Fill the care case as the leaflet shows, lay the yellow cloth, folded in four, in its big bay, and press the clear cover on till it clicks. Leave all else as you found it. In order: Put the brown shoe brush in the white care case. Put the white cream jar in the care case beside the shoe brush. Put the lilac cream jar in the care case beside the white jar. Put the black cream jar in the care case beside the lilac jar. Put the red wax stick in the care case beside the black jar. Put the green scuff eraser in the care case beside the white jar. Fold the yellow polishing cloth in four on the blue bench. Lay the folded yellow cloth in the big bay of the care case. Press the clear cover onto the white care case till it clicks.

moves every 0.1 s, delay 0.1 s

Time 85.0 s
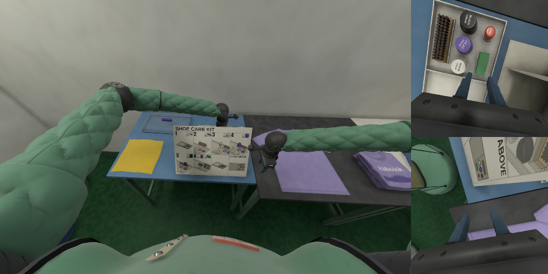C549 R572662339500600500505500600046e677553295 L532670405520598500497500400034e411568361 E500548

R447474497 L450464507499495500500e464480492
R446473498500501500500 L449464507500495500503
R447472499e463492546 L450465506500495501500
R448471501e459490545 L449467503499495501500
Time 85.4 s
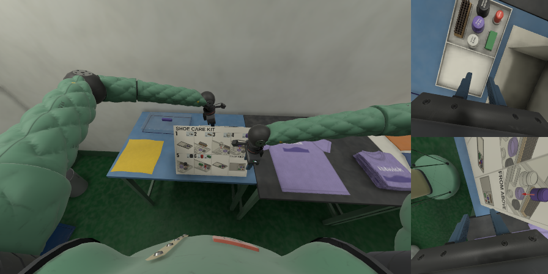C549 R551651338500600500506500600046e666551314 L511654409520598501504500400037e392556356 E500548

R448470506e458490544 L446468501500496501500
R447471508 L443472499500494501500
R448470511e456488537 L442477496499484501500
R449469515e455486534 L440480494499473501500
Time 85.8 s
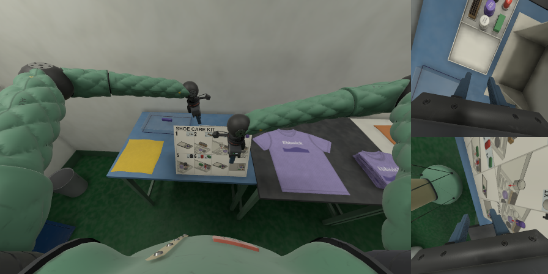C549 R529639341500600500506500600046e648547332 L488641410519598502512500401037e373548348 E500548

R451468518e456487530 L439485491499468502500
R453469520e456486527 L440488488499467503503
R454470523e458486524 L440494485498467503500
R456469526e457488521 L440497484498467502500
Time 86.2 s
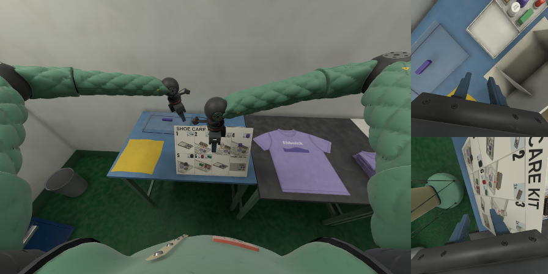C549 R508626349500600500506500600046e630540345 L463635407514599509554500416037e354542335 E500548

R459470528e460490518 L443502484498468502500
R459469530e461488516 L444505485498468502500
R458474530 L448509485498469501500
R457479529 L451511486498468501500
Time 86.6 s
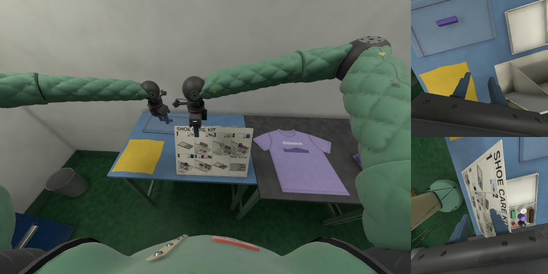C549 R489613362500600500506500600046e612532354 L437636400507599511587499451040e339541320 E500548

R456486528 L455511487498468501500e485506481
R454495526 L456514487497466501503e487505483
R454505521 L457516487497466501500
R456515516 L459517487498467501500
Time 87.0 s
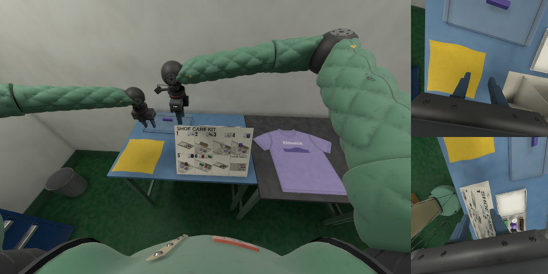C549 R469607375500600499506501600046e593531360 L416642395501600510600499500040e330543307 E500548

R459525511501501501500 L460519487498466500500
R463531506 L460520487498466499500
R467535502 L460520487498466499500e492510486
R471539499 L461520488498466499500e493508487
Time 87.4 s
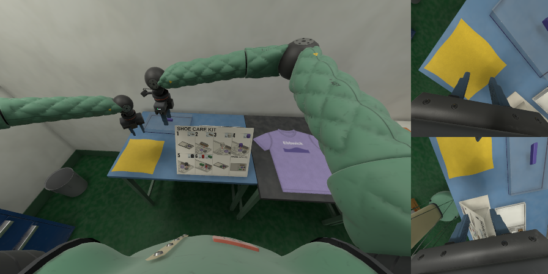C549 R451617380500600499507501600046e575538364 L398651390498600505587499549043e323548297 E500548

R475541497 L462520488498467499500e494510488
R477540496501501500500 L461521488499467499500e494511487
R478540495 L461521488499466499500e495509489
R477540495 L462520488499467499500
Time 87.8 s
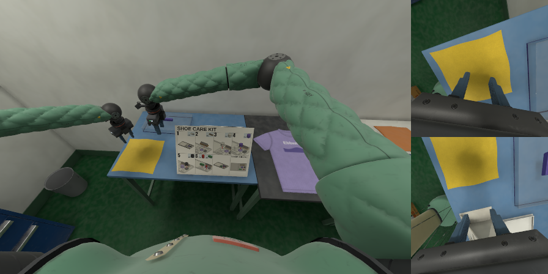C549 R439635380500600500507500600046e561549365 L381661385498600501551500586043e319551288 E500548

R477542495500500501500 L469517490499472499500
R477539496 L477511493500480499500
R477541495e463529493 L488505495500489499500
R479538495501501500500e466529491 L497500498500497500500
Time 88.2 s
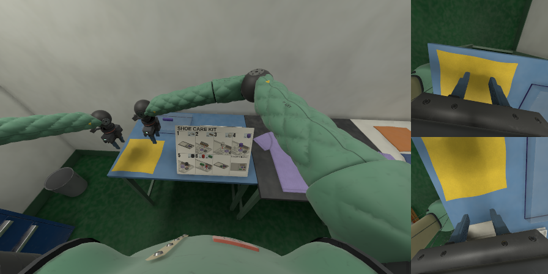C549 R428654379500600499508501600046e549561363 L367669382500600500511500599043e316554281 E500548

R482531496e470527491
R487523497 L502498499
R494511498
hold
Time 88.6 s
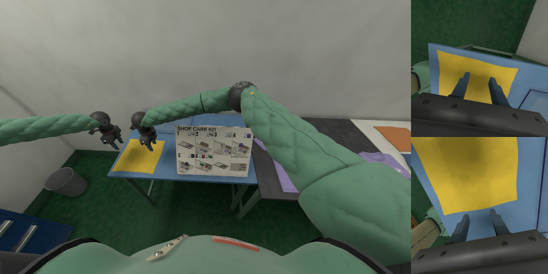C549 R420668378501600500509500600046e538569361 L366670381500600500509500600043e316554281 E500548

hold
hold
hold
hold
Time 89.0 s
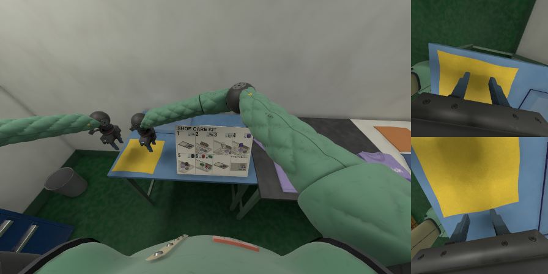C549 R419669378500600500509500600046e538570361 L366669381500600500509500600043e316554281 E500548

L502498499
hold
L502498498
hold
hold
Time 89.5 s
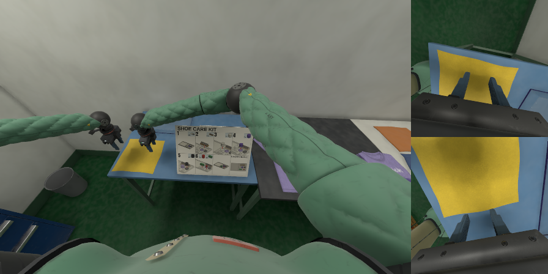C549 R419669377500600500509500600046e538570361 L366670381500600500509500600043e316554281 E500548

hold
Re491499498
Re486486499
R501498499e482477499
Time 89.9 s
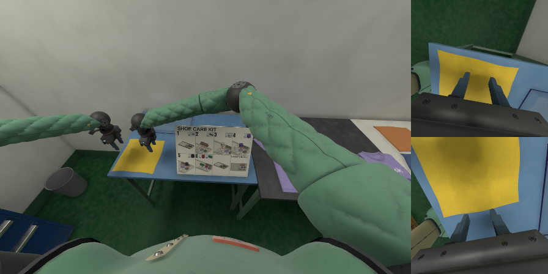C549 R419669377500600500509500600046e537569361 L366670381500600500509500600043e316554281 E500548

Re480474498 L501498499
Re480476497
Re480480496
Re479481495
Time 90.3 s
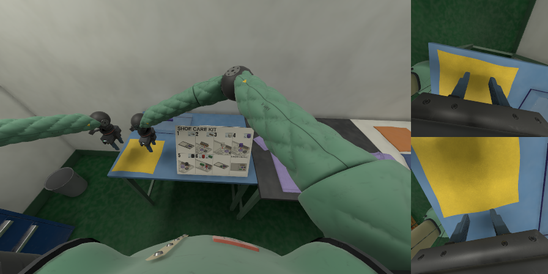C549 R419669377500600500509500600046e532555361 L366670381500600500509500600043e316554281 E500548

hold
R502498500
hold
hold
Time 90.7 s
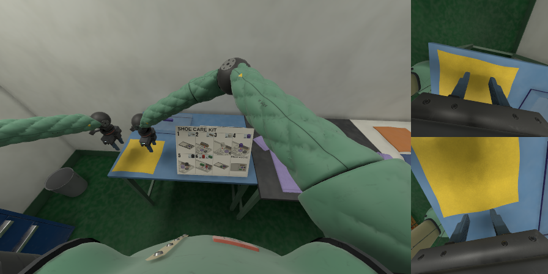C549 R420670378500600500509500600046e528549360 L366670381500600500509500600043e317554281 E500548

hold
R500509497e495523498 L500508499
R499520497e498537497 L499519499
R500527497e496539496 L498526500
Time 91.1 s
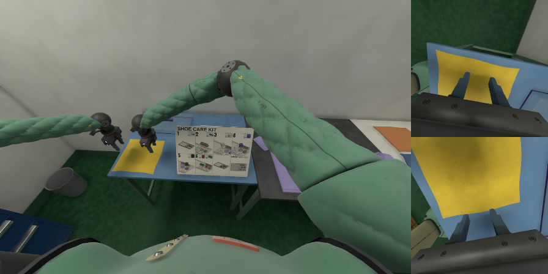C549 R419672377500600500508500600046e528551360 L366673381500600500509500600043e317554282 E500548

R500529498500501500500e495543495 L498528500
R500530497e498547494 L499529499e509515516
R501523498e496536494 L499523499501500500500e509510515
R501516498 L500516499
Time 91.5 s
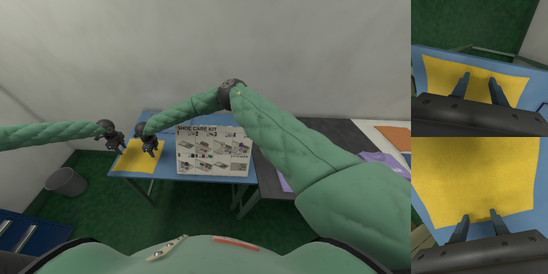C549 R419685377500600499509501600046e529566359 L365685382500600499509500600043e319558286 E500548

R501512497 L501510498
R501504499 L501503498
hold
R501500500500500501497 L501500499
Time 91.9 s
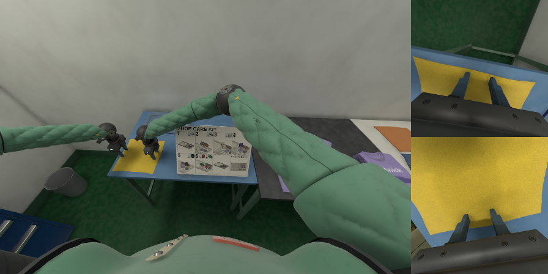C549 R419689377500600500509500600046e528571358 L365689382500600500509500600043e320560288 E500548

hold
hold
R501500499500500500496
hold
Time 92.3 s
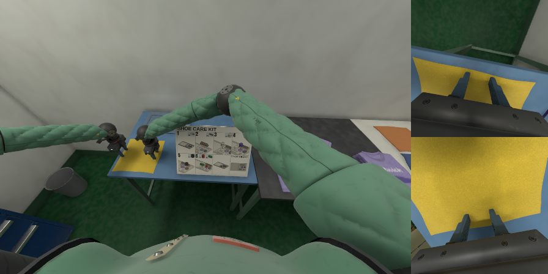C549 R419689377500600500509500600042e528571359 L365689382500600500509500600043e320560288 E500548

R501500499500500500503
hold
hold
R500500499500500500490 L501500499500500500493
R500501499500500500490 L502500499500500500490
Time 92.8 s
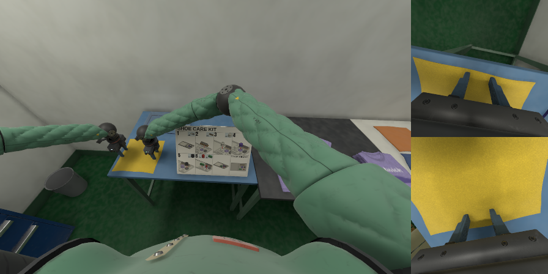C549 R419689377500600500509500600045e528571359 L365689382500600500509500600043e320560288 E500548

R499501499500500500490 L502500499500500500490
R499501498500500500490 L502500499500500500490
R499501498500500501490 L503500499
R500501498500500501490 L503500498500500500490
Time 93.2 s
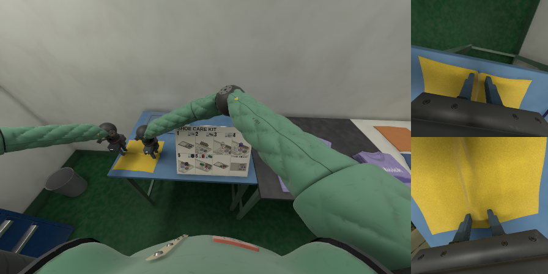C549 R418689377500600500509500600035e527571358 L365689382500600500509500600024e320560289 E500548

R501501499500500500490 L502500498
R501501499500500500490 L500500498500500500494
R502501498500500500490
R503501498500500500492 L499500499500500500495
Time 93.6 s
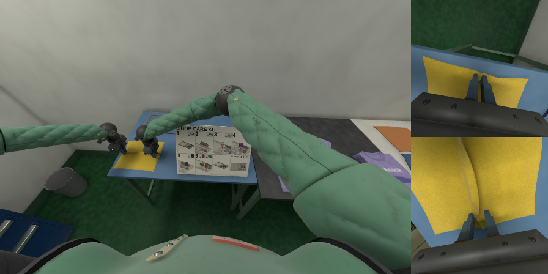C549 R418689377500600500509500600016e527571358 L365689382500600500509500600007e320560289 E500548

R503501498500501500492
L499500499
hold
hold
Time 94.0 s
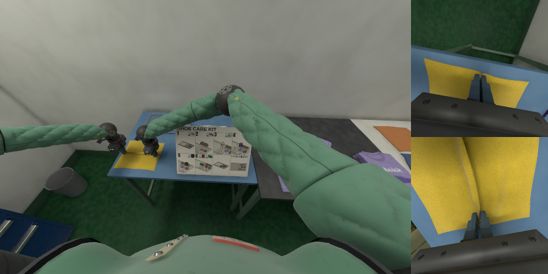C549 R418689377500600500510500600007e528571358 L365689382500600500509500600002e320560289 E500548

hold
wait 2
R503488502 L501488501
R503475504 L501474504
R502464506500500501495 L502463506
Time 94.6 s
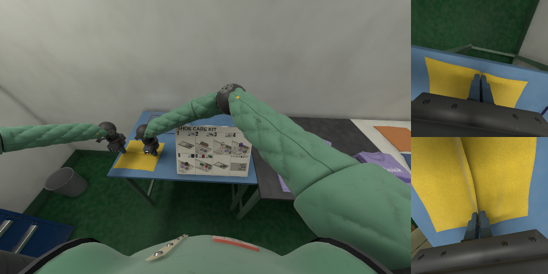C549 R419686378500600500510500600006e528570358 L365686382500600500509500600002e320560288 E500548

R503460505 L503460506e500488502
R503458507 L502458507
R502459507 L501459507
R502460507 L502460506
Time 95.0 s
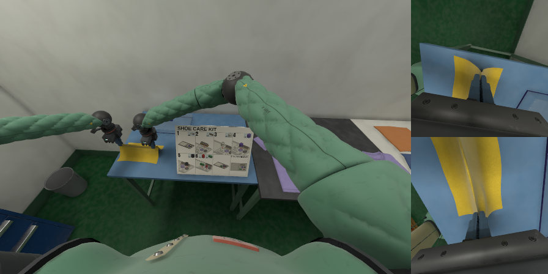C549 R419670381499600500510500600002e533560361 L365669386500600500509500600002e318554284 E500548

R502464506 L502464506
R501478500 L501478501
R500490494 L500491493
R500505482 L499504481
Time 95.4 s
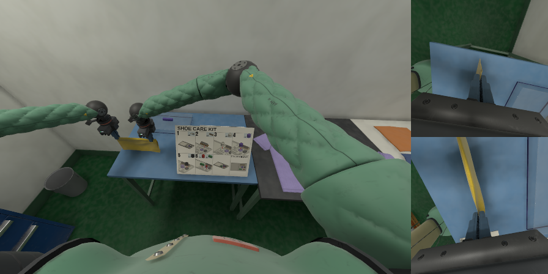C549 R419657382499600500510501600002e535552362 L366658387500600500509500600002e316551282 E500548

R499514471e487509497 L499513471
R498519466e485511496 L498519467
R498519467e485515496 L498520467
R498522468e488521496 L499522468
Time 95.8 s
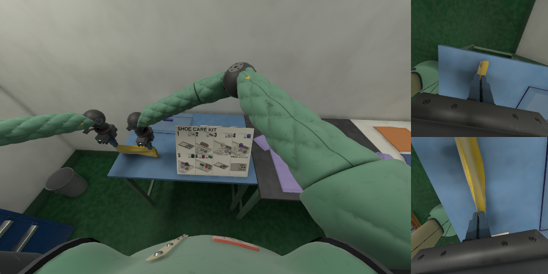C549 R419665370499600500510500600002e534553361 L365665375500600500509500600002e314553275 E500548

R499522471e488522496 L498522470
R499522472 L499522472
R499523472 L499523473
R499523473 L499523473e500503499
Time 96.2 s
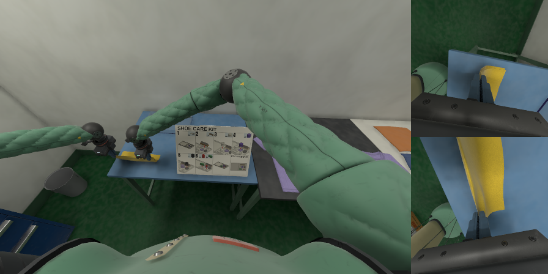C549 R417675358499600499510501600002e530558361 L364675363500600500509500600002e312554267 E500548

R499523474e491528494 L499522474
R499520476e496538494 L499520476
R499516480e496533494 L499517480
R500508489e493518495 L500508489
